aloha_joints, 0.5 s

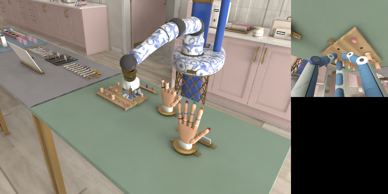R joints 4 76 -34 47 16 85 71, 551 -214 71, -46 -14 -88, -7 -98 19, 14, tips 0 -15 147, 13 7 147, -13 7 147. Torso joints 592. Base. Camera 1475 207 622, -82 -31 -49, -36 93 2
[0.067, 1.332, -0.592, 0.816, 0.281, 1.492, 1.245, 0.10, 0.000, -0.015, 0.147, 0.013, 0.007, 0.147, -0.013, 0.007, 0.147, 0.592, 0.000, 0.000, 0.000]

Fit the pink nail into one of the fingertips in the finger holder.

[0.065, 1.328, -0.592, 0.823, 0.282, 1.488, 1.244, 0.10, 0.000, -0.015, 0.146, 0.013, 0.007, 0.146, -0.013, 0.007, 0.146, 0.592, 0.036, -0.013, 0.000]
